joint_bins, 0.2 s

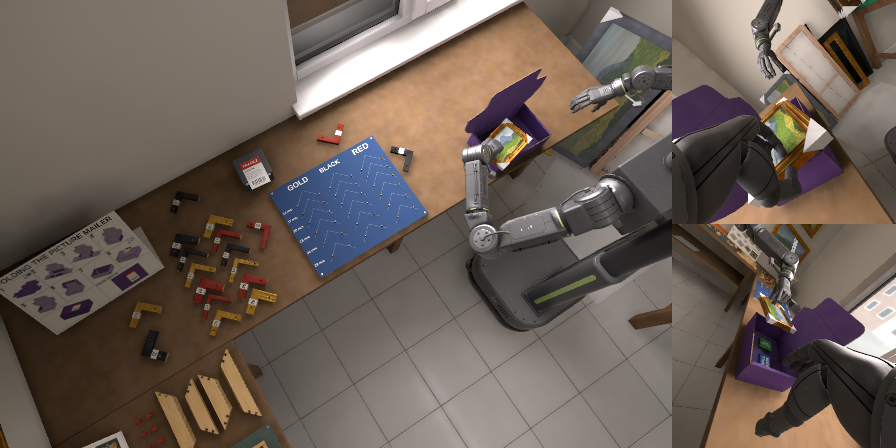R joints 25 81 -50 124 100 -32 -43, 387 -217 931, 9 19 -98, 42 89 21, 74, tips 13 -4 104, 18 83 106, 3 83 105, -11 83 103, -23 81 89. L joints 22 53 -36 108 93 -61 -56, 426 162 893, 3 -20 -98, -14 97 -20, 9, tips 16 -23 93, 15 -51 93, 6 -38 53, -8 -36 47, -18 -35 43. Torso joints 768. Base. Camera 61 1049 2444, 27 -17 -95, -53 -85 -1

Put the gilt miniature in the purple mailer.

128 128 128 128 128 128 128 232 128 128 128 128 128 128 128 128 128 128 128 128 128 128 128 143 106 116 114 118 119 128 0 128 128 128 128 128 128 128 128 128 128 128 128 128 128 128 128 128 128 128
